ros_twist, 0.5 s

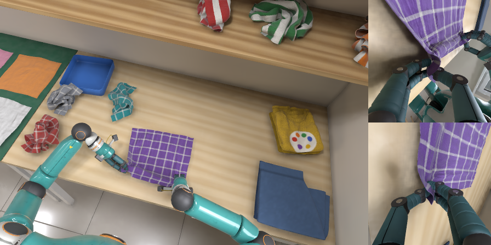R 454 -145 811, 51 15 -85, 82 20 53, 0, tips 0 -4 143, 12 1 146, -12 1 145. L 453 87 816, -17 -72 -67, -18 -65 74, 0, tips 0 2 141, 12 -4 145, -12 -2 144. Base. Camera 101 -195 1842, 53 8 -84, 24 -97 6

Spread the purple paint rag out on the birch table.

right_twist: {linear: {x: -0.002, y: 0.001, z: -0.001}, angular: {x: 0.00, y: 0.00, z: 0.00}}
right_gripper: {position: 0.000}
right_thumb: {thumb_x: 0.000, thumb_y: -0.060, thumb_z: 0.035}
right_index: {index_x: 0.000, index_y: 0.061, index_z: 0.027}
right_middle: {middle_x: 0.000, middle_y: 0.056, middle_z: 0.025}
left_twist: {linear: {x: -0.001, y: 0.001, z: -0.001}, angular: {x: 0.00, y: -0.02, z: -0.01}}
left_gripper: {position: 0.000}
left_thumb: {thumb_x: 0.000, thumb_y: 0.055, thumb_z: 0.034}
left_index: {index_x: 0.000, index_y: -0.046, index_z: 0.026}
left_middle: {middle_x: 0.000, middle_y: -0.045, middle_z: 0.024}
cmd_vel: {linear: {x: 0.000, y: 0.000}, angular: {z: 0.000}}
